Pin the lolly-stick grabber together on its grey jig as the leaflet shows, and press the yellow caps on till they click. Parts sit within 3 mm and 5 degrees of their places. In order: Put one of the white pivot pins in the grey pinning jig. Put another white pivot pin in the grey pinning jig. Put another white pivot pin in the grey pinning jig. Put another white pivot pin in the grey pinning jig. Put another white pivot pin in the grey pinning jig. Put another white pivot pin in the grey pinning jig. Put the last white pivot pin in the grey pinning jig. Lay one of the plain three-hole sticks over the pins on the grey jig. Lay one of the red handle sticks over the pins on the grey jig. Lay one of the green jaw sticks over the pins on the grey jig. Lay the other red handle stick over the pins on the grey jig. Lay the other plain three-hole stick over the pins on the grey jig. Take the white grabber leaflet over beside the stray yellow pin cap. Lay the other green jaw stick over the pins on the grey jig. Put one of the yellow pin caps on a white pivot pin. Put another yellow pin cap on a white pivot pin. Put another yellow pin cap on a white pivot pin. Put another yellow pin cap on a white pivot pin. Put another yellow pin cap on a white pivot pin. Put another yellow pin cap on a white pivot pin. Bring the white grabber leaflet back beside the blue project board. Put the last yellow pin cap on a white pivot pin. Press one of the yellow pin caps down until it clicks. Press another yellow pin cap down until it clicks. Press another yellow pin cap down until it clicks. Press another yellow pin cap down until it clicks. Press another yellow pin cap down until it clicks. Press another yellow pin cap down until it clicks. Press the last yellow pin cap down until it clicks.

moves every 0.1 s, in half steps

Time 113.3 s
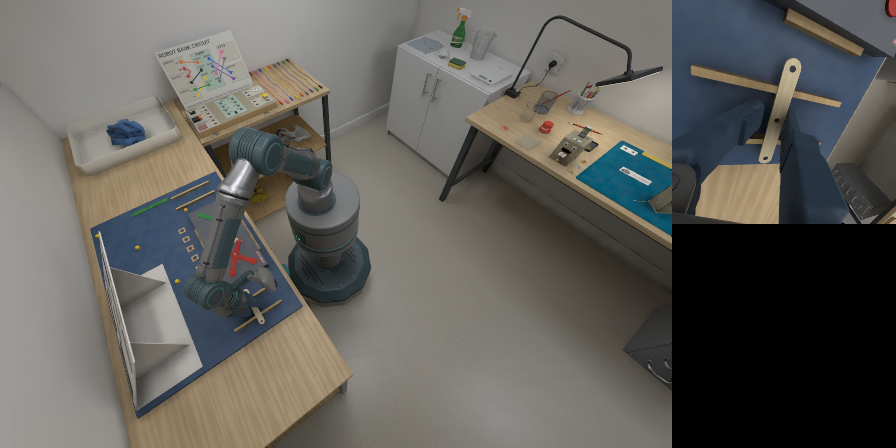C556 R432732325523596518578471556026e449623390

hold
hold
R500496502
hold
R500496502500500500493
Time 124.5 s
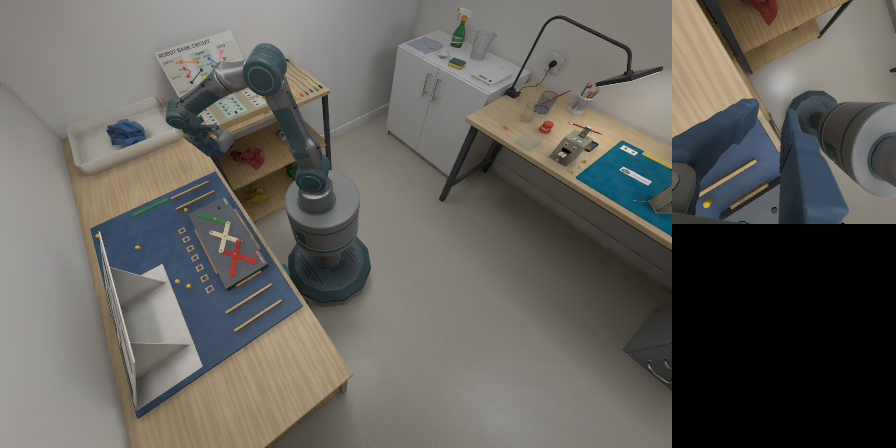C556 R372705476513595528598492480033e450604451

R501468389489548493500
R500468387489548493500
R498468387489548493500
R498468387489548495500
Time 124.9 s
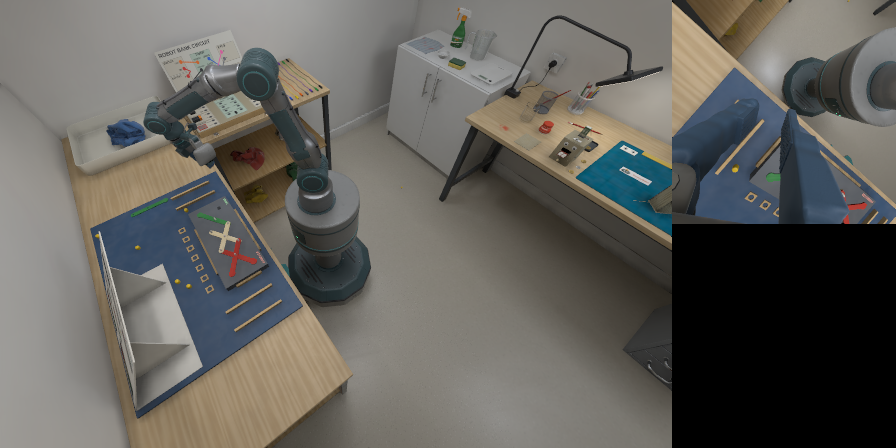C556 R372699453525596515585486449033e445605447

R498468387487548496500
R498468387488548498500
R496466387488548498500
R496466385488548500500
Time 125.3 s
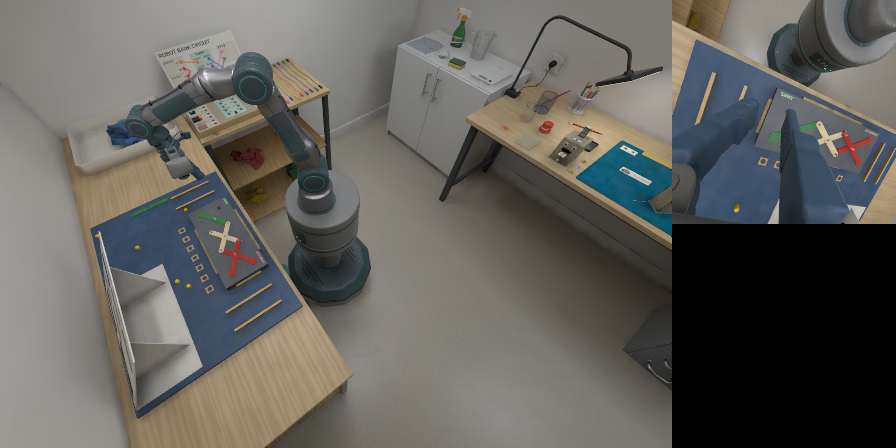C556 R370692431529596500564481425033e442606444

R496466385486548500500
R496466385486548500500
R494466388486548502500
R494468388486548504500
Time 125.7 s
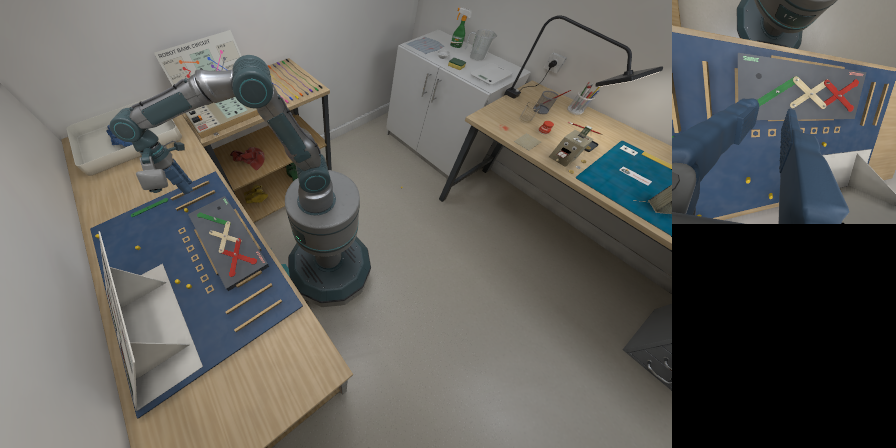C556 R369686408526595484536475410033e442606441

R494466388486548504500
R492466386486548504500
R490466386487548506500
R490464388489548506500
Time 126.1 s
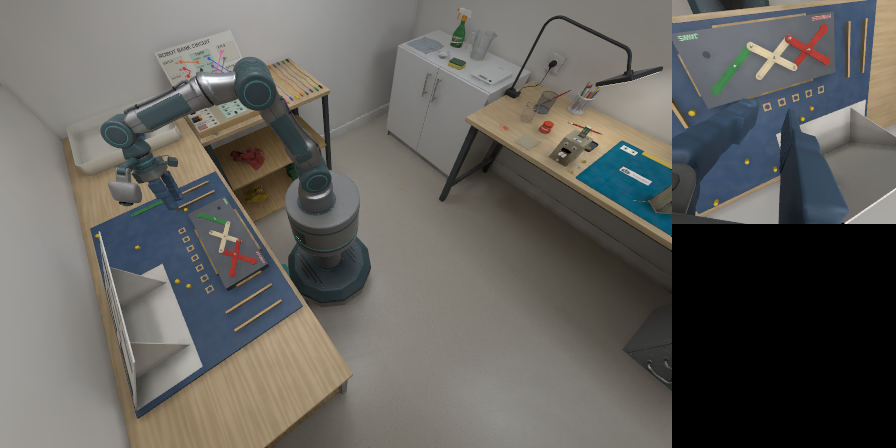C556 R367680385516594470505469405033e445606438

R492464388489548508500
R490464388489546508500
R491464390489546510500
R489464391489546510500
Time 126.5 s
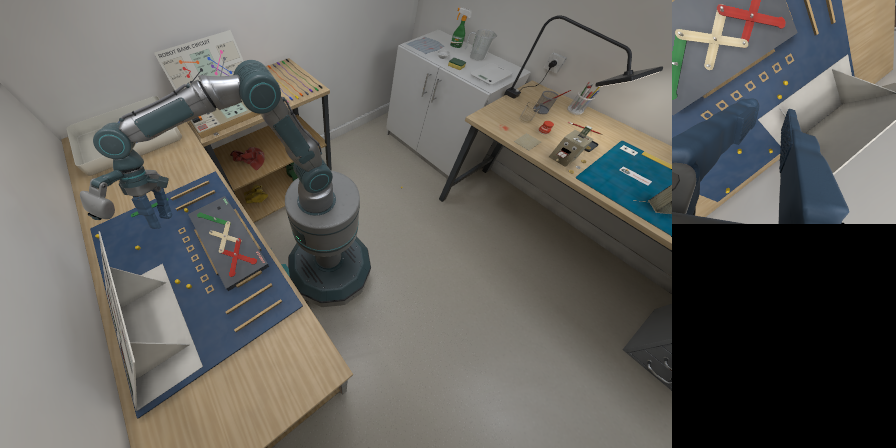C556 R365674365503593463480464409033e447606433

R491464390491548509500
R491464390491548511500
R489464392491546511500
R489466394493544511500
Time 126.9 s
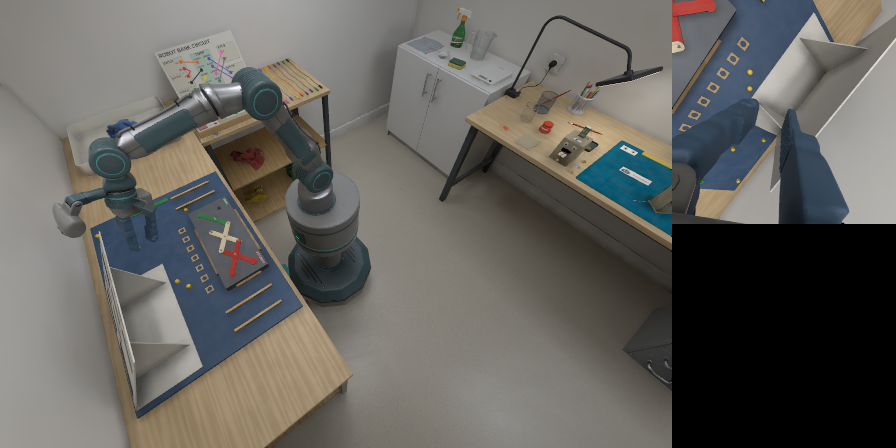C556 R362667341482590462451458424033e447607426

R490466398493544511500
R491470408495542511500
R493474424495538511500
R496484440497530508500
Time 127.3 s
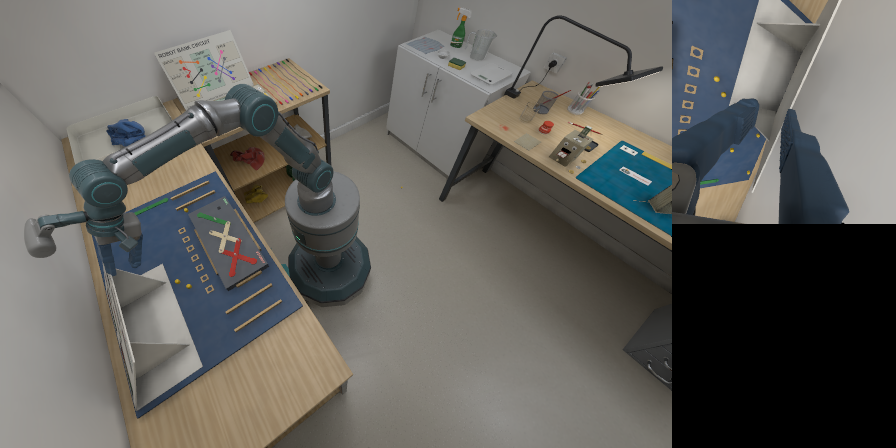C556 R360662322465588468434453442033e445612415

R498492454497520506500
R498498472499510504500
R498502488
R500502498
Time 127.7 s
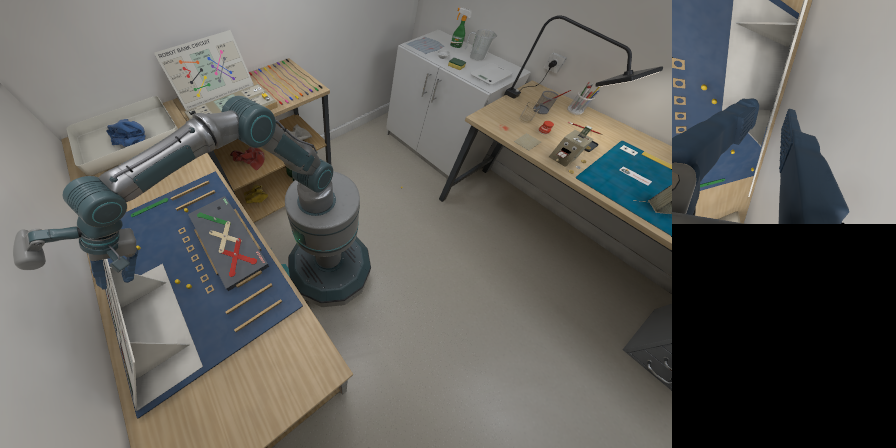C556 R359661315460587471430450449033e443614409

hold
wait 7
R501496504
hold
hold
